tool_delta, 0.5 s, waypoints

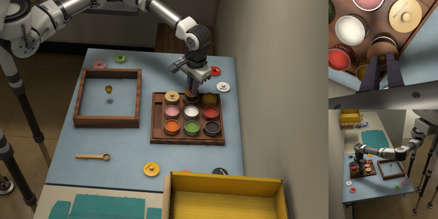R 120 935 919, 0 100 -1, -68 1 74, 12. Base. Camera 1026, 2 75 66, 100 -2 0

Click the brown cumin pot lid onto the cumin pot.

R499501537500500500494 B500500500
